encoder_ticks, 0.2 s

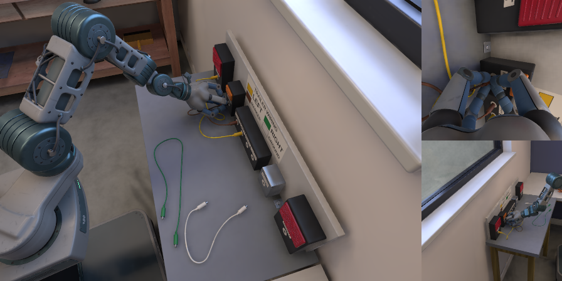R joints -47 15 50 109 37 -22 87, 710 238 856, 82 -14 -56, 27 -76 59, 7, tips 0 -17 156, 8 0 152, 0 9 153, -17 0 156. Torso joints 588. Base. Camera 410 -312 1556, 23 49 -84, 91 -41 0
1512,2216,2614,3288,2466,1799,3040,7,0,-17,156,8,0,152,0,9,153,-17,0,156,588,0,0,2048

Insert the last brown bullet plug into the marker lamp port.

1519,2215,2618,3277,2462,1800,3033,0,0,3,145,-12,0,137,0,-13,137,14,1,134,588,0,0,2048
